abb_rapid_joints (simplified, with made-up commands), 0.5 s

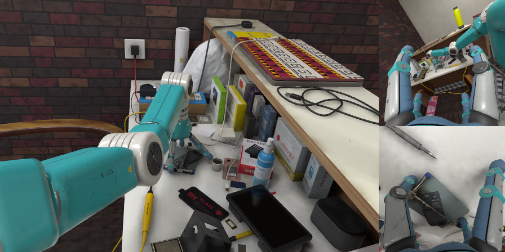R joints 55 36 14 40 13 -100 -1, 563 -541 14, -2 -4 -100, 94 -34 -1, 117, tips 0 -65 123, 96 0 108, 0 66 123, -96 0 109. L joints 37 45 -15 137 -82 46 -85, 339 61 326, 8 -99 -7, -95 -10 31, 126, tips 0 73 123, 73 0 123, 0 -73 123, -73 0 123. Torso joints 363. Camera -131 -443 528, 85 -16 -51, -14 -99 7
T_ROB_R: MoveAbsJ [55.1,35.8,14.0,39.7,13.4,-100.4,-1.1], v10, fine, tool0;
T_ROB_R: g_MoveTo 117.3;
T_ROB_R: Set_thumb [0.0,-65.1,123.2];
T_ROB_R: Set_index [96.4,0.0,108.4];
T_ROB_R: Set_middle [0.0,65.6,122.8];
T_ROB_R: Set_ring [-95.5,0.0,109.3];
T_ROB_L: MoveAbsJ [37.3,45.4,-14.7,136.7,-81.9,46.0,-85.5], v10, fine, tool0;
T_ROB_L: g_MoveTo 126.1;
T_ROB_L: Set_thumb [0.0,72.7,123.1];
T_ROB_L: Set_index [72.8,0.0,123.1];
T_ROB_L: Set_middle [0.0,-72.8,123.1];
T_ROB_L: Set_ring [-72.8,0.0,123.1];
Set_torso [362.7];

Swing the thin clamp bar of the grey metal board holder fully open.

T_ROB_R: MoveAbsJ [55.0,35.8,14.0,39.7,13.4,-100.3,-1.1], v10, fine, tool0;
T_ROB_R: g_MoveTo 95.0;
T_ROB_R: Set_thumb [0.0,-55.5,124.6];
T_ROB_R: Set_index [93.9,0.0,110.4];
T_ROB_R: Set_middle [0.0,47.4,124.5];
T_ROB_R: Set_ring [-93.5,0.0,110.8];
